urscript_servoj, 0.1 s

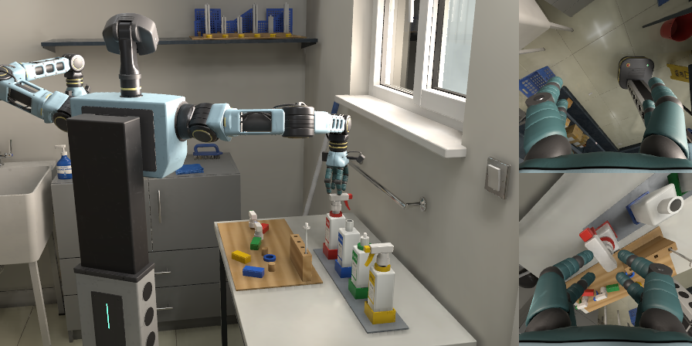R joints 42 96 -54 88 -85 78 -2, 371 -576 257, 0 0 -100, -100 10 0, 32, tips 19 -24 131, 19 24 131, -19 24 131, -19 -24 131. L joints 29 111 -13 118 114 -96 111, 341 409 436, 0 0 -100, 0 -100 0, 112, tips 19 66 131, 19 -66 131, -19 -66 131, -19 66 131. Torso joints 831. Base. Camera -1424 -888 840, 91 30 -28, 31 -95 0
servoj([0.7325, 1.6813, -0.9410, 1.5369, -1.4771, 1.3699, -0.0294]) # right
rq_move(182) # right
set_thumb([0.019, -0.024, 0.131]) # right
set_index([0.019, 0.024, 0.131]) # right
set_middle([-0.019, 0.024, 0.131]) # right
set_ring([-0.019, -0.024, 0.131]) # right
servoj([0.5022, 1.9440, -0.2356, 2.0522, 1.9981, -1.6694, 1.9362]) # left
rq_move(0) # left
set_thumb([0.019, 0.066, 0.131]) # left
set_index([0.019, -0.066, 0.131]) # left
set_middle([-0.019, -0.066, 0.131]) # left
set_ring([-0.019, 0.066, 0.131]) # left
set_torso([0.831])
set_base([0.000, 0.000, 0.0000])

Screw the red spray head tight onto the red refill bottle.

servoj([0.7167, 1.6697, -0.9454, 1.5260, -1.4824, 1.3520, -0.5116]) # right
rq_move(188) # right
set_thumb([0.019, -0.023, 0.132]) # right
set_index([0.019, 0.021, 0.131]) # right
set_middle([-0.019, 0.021, 0.131]) # right
set_ring([-0.019, -0.022, 0.131]) # right
servoj([0.5008, 1.9434, -0.2341, 2.0519, 1.9978, -1.6697, 1.9366]) # left
